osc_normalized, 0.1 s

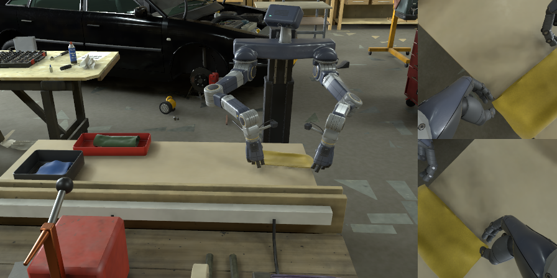R 542 -151 855, -66 14 -74, 75 12 -65, 16, tips 15 31 124, 24 62 125, 7 62 125, -10 41 66, -22 39 59. L 575 97 855, -67 -1 -74, -72 27 64, 16, tips 15 -31 125, 23 -63 126, 6 -62 125, -10 -41 66, -21 -39 60. Base. Camera 2216 -307 1744, -90 -4 -43, -4 100 -1

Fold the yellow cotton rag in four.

[0.005, -0.002, 0.019, 0.000, 0.000, 0.000, 0.67, 0.000, 0.000, 0.000, 0.000, 0.000, 0.000, 0.000, 0.000, 0.000, 0.000, 0.000, 0.000, 0.000, 0.000, 0.000, 0.008, 0.010, 0.020, 0.000, 0.000, 0.000, 0.65, 0.000, 0.000, 0.000, 0.000, 0.000, 0.000, 0.000, 0.000, 0.000, 0.000, 0.000, 0.000, 0.000, 0.000, 0.000, 0.000, 0.000, 0.000]
